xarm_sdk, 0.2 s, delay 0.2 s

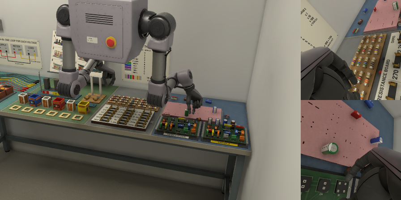R 392 -322 67, -45 -17 -87, 85 -39 -36, 19, tips 15 22 124, 22 69 126, 5 43 75, -11 40 66, -27 38 59. L 371 215 157, 0 0 -100, -82 57 0, 13, tips 15 -33 124, 22 -61 125, 5 -61 125, -11 -40 66, -27 -37 59. Base. Camera -1128 -604 844, 85 31 -42, 35 -94 3
right.set_servo_cartesian([391.9, -322.1, 66.7, -157.5, 18.8, 72.6])
right.set_gripper_position(164)
right.move_thumb(15.0, 22.4, 124.4)
right.move_index(22.4, 68.6, 125.7)
right.move_middle(5.0, 43.3, 74.6)
right.move_ring(-11.3, 40.4, 65.8)
right.move_little(-27.1, 37.9, 59.2)
left.set_servo_cartesian([370.6, 214.6, 157.2, 179.9, 0.3, -125.0])
left.set_gripper_position(114)
left.move_thumb(15.1, -33.0, 124.3)
left.move_index(21.7, -61.1, 125.0)
left.move_middle(5.0, -60.7, 125.3)
left.move_ring(-11.3, -40.2, 66.1)
left.move_little(-27.0, -37.4, 59.2)
base.move(0.0, 0.0, 0.0)

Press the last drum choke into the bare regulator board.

right.set_servo_cartesian([403.8, -343.3, 65.5, -163.4, 30.1, 57.8])
right.set_gripper_position(166)
right.move_thumb(14.9, 22.3, 124.4)
right.move_index(22.6, 69.6, 125.8)
right.move_middle(5.0, 43.4, 75.0)
right.move_ring(-11.3, 40.8, 66.0)
right.move_little(-27.4, 37.9, 58.9)
left.set_servo_cartesian([370.8, 214.7, 157.2, 179.9, 0.3, -125.0])
left.move_thumb(14.9, -32.3, 124.5)
left.move_index(21.8, -61.1, 125.0)
left.move_middle(5.0, -61.1, 125.3)
left.move_ring(-11.4, -40.3, 65.9)
left.move_little(-27.4, -37.2, 58.4)
base.move(-0.1, -0.2, 0.0)
